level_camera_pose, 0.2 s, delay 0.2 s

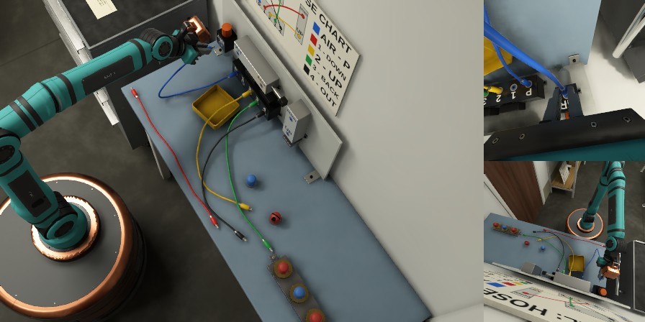R -98 1479 1028, 64 66 39, -52 0 85, 13. Camera 1600, 2 92 39, 100 -2 0
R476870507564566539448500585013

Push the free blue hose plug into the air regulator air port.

R478870509564565540447500585000
